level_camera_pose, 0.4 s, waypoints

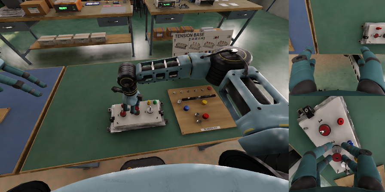R -58 474 267, 0 100 0, 32 0 95, 19, tips 19 -18 131, 19 18 131, -19 19 131, -19 -19 131. L -400 257 202, 0 100 0, 99 0 13, 112, tips 19 66 131, 19 -66 131, -19 -66 131, -19 66 131. Base. Camera 568, 0 82 58, 100 0 0
R486619317500600500532500595019t500500500i500500500m500500500r500500500 L400564301500600500599500513112t500500500i500500500m500500500r500500500 B500500500

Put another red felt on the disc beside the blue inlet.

R486625317500600500532500595020m500490497r500510497
